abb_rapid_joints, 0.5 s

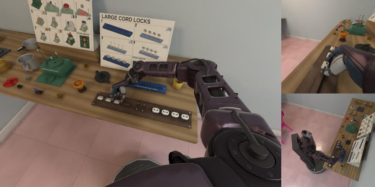R joints 68 39 -94 77 135 -48 -32, 473 -42 28, -51 40 -76, 59 80 2, 20, tips 12 17 105, 12 62 106, 6 37 62, -8 34 55, -18 33 50. Torso joints 639. Base. Head -22 54. Camera 119 -30 549, 54 -22 -81, -38 -93 0
MoveAbsJ [68.3,38.6,-93.7,76.7,135.2,-48.1,-31.8], vmax, fine, tool0;
g_MoveTo 19.7;
Set_thumb [12.2,16.9,104.8];
Set_index [12.5,61.6,105.5];
Set_middle [5.5,36.8,62.0];
Set_ring [-8.0,34.1,55.2];
Set_little [-18.0,32.7,50.1];
Set_torso [638.6];
Set_base [0.0,0.0,0.0];
Set_head [-22.3,54.5];

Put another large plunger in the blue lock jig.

MoveAbsJ [68.2,38.5,-93.7,76.6,135.1,-48.0,-31.8], vmax, fine, tool0;
g_MoveTo 7.3;
Set_thumb [12.3,25.9,104.9];
Set_index [12.5,53.0,105.6];
Set_middle [5.5,36.8,62.1];
Set_ring [-8.0,34.1,54.8];
Set_little [-17.8,32.7,50.1];
